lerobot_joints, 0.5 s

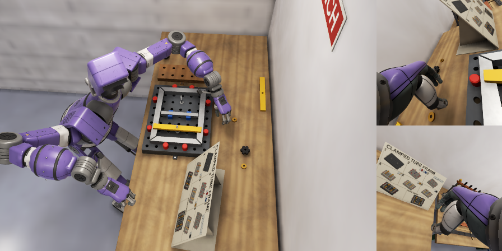R joints 68 134 -30 130 117 -47 16, 348 -380 327, 0 0 -100, 100 0 0, 40, tips 15 19 124, 24 75 126, 7 75 126, -10 41 66. L joints 108 71 -90 105 85 -42 -1, 531 267 106, 3 -2 -100, -82 57 -4, 43, tips 15 -18 124, 23 -76 126, 7 -76 126, -10 -40 66. Torso joints 405. Base. Camera 793 -736 1529, -23 52 -82, 93 38 -2
{"right_j1.pos": 68.0, "right_j2.pos": 133.6, "right_j3.pos": -29.9, "right_j4.pos": 129.6, "right_j5.pos": 116.9, "right_j6.pos": -47.0, "right_j7.pos": 15.7, "right_grip.pos": 42, "right_thumb_x.pos": 14.7, "right_thumb_y.pos": 19.4, "right_thumb_z.pos": 124.2, "right_index_x.pos": 24.2, "right_index_y.pos": 74.7, "right_index_z.pos": 125.6, "right_middle_x.pos": 6.6, "right_middle_y.pos": 74.6, "right_middle_z.pos": 125.5, "right_ring_x.pos": -9.8, "right_ring_y.pos": 40.7, "right_ring_z.pos": 65.5, "left_j1.pos": 107.9, "left_j2.pos": 71.0, "left_j3.pos": -90.4, "left_j4.pos": 104.6, "left_j5.pos": 84.9, "left_j6.pos": -42.0, "left_j7.pos": -1.0, "left_grip.pos": 45, "left_thumb_x.pos": 14.7, "left_thumb_y.pos": -17.8, "left_thumb_z.pos": 124.4, "left_index_x.pos": 23.2, "left_index_y.pos": -75.5, "left_index_z.pos": 125.7, "left_middle_x.pos": 6.5, "left_middle_y.pos": -75.7, "left_middle_z.pos": 125.8, "left_ring_x.pos": -9.8, "left_ring_y.pos": -40.4, "left_ring_z.pos": 66.0, "t1.pos": 405.0, "forward.pos": 0.0, "left.pos": 0.0, "turn_left.pos": 0.0}

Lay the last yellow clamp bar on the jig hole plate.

{"right_j1.pos": 68.6, "right_j2.pos": 133.8, "right_j3.pos": -30.3, "right_j4.pos": 129.8, "right_j5.pos": 117.1, "right_j6.pos": -47.1, "right_j7.pos": 15.4, "right_grip.pos": 42, "right_thumb_x.pos": 14.6, "right_thumb_y.pos": 19.5, "right_thumb_z.pos": 124.2, "right_index_x.pos": 24.2, "right_index_y.pos": 74.7, "right_index_z.pos": 125.6, "right_middle_x.pos": 6.5, "right_middle_y.pos": 74.8, "right_middle_z.pos": 125.5, "right_ring_x.pos": -9.9, "right_ring_y.pos": 41.0, "right_ring_z.pos": 65.3, "left_j1.pos": 108.0, "left_j2.pos": 71.3, "left_j3.pos": -90.4, "left_j4.pos": 105.0, "left_j5.pos": 84.8, "left_j6.pos": -42.0, "left_j7.pos": -0.9, "left_grip.pos": 44, "left_thumb_x.pos": 14.8, "left_thumb_y.pos": -17.1, "left_thumb_z.pos": 124.4, "left_index_x.pos": 23.1, "left_index_y.pos": -75.6, "left_index_z.pos": 125.6, "left_middle_x.pos": 6.6, "left_middle_y.pos": -75.6, "left_middle_z.pos": 125.8, "left_ring_x.pos": -9.9, "left_ring_y.pos": -40.6, "left_ring_z.pos": 65.9, "t1.pos": 405.0, "forward.pos": 77.2, "left.pos": 58.1, "turn_left.pos": 13.6}
